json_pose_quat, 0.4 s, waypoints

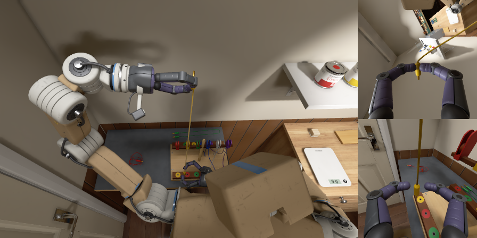R 212 209 155, 14 95 -28, 99 -14 0, 27, tips 0 -22 130, 0 21 131. L 224 187 718, 18 -97 -17, 46 24 -86, 4, tips 0 12 129, 0 -9 130. Base. Camera -75 182 1012, 57 9 -82, 15 -99 0
{"right": {"position": [0.212, 0.209, 0.155], "rotation": [0.392, -0.605, -0.525, -0.452], "gripper": 0.027, "thumb": [0.000, -0.022, 0.130], "index": [0.000, 0.021, 0.131]}, "left": {"position": [0.224, 0.187, 0.718], "rotation": [0.223, 0.126, 0.754, -0.605], "gripper": 0.004, "thumb": [0.000, 0.012, 0.129], "index": [0.000, -0.009, 0.130]}, "base": [0.000, 0.000, 0.000]}

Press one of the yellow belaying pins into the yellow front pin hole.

{"right": {"position": [0.212, 0.208, 0.155], "gripper": 0.028, "index": [0.000, 0.022, 0.131]}, "left": {"gripper": 0.000, "thumb": [0.000, -0.004, 0.119], "index": [0.000, 0.018, 0.105]}}
